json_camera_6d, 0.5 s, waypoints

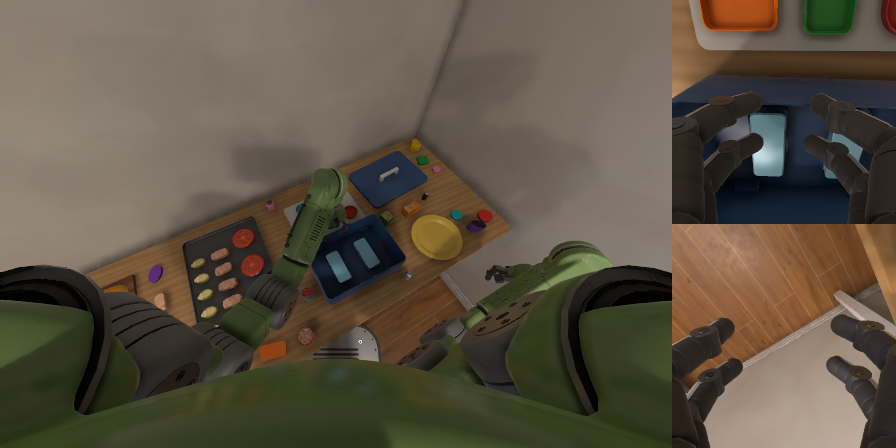R 490 205 672, -1 49 87, 6 -87 49, 72, tips 18 -45 147, 18 43 147, -18 43 147, -18 -44 147. L -17 25 785, 0 50 87, 88 -41 23, 35, tips 18 27 146, 18 -25 145, -18 -25 145, -18 25 146. Base. Head 0 60. Camera 810, 0 -49 -87
{"right": {"position": [0.490, 0.205, 0.672], "rotation": [-0.998, -0.053, 0.024, 0.057, -0.869, 0.492], "gripper": 0.072, "thumb": [0.018, -0.045, 0.147], "index": [0.018, 0.043, 0.147], "middle": [-0.018, 0.043, 0.147], "ring": [-0.018, -0.044, 0.147]}, "left": {"position": [-0.017, 0.025, 0.785], "rotation": [-0.467, -0.766, 0.441, 0.884, -0.406, 0.232], "gripper": 0.035, "thumb": [0.018, 0.027, 0.146], "index": [0.018, -0.025, 0.145], "middle": [-0.018, -0.025, 0.145], "ring": [-0.018, 0.025, 0.146]}, "base": [0.000, 0.000, 0.000], "head": [0.001, 1.052]}

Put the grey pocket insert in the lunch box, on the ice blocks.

{"right": {"position": [0.501, 0.216, 0.664], "rotation": [-0.998, -0.049, 0.031, 0.058, -0.869, 0.492], "gripper": 0.068, "thumb": [0.018, -0.042, 0.147], "index": [0.018, 0.042, 0.146], "middle": [-0.018, 0.042, 0.146], "ring": [-0.018, -0.042, 0.146]}, "left": {"position": [-0.043, -0.056, 0.841], "rotation": [-0.482, -0.760, 0.436, 0.876, -0.422, 0.232], "gripper": 0.024, "thumb": [0.018, 0.020, 0.146], "index": [0.018, -0.018, 0.145], "middle": [-0.018, -0.018, 0.145], "ring": [-0.018, 0.018, 0.145]}, "base": [0.000, 0.000, 0.000], "head": [0.001, 1.052]}
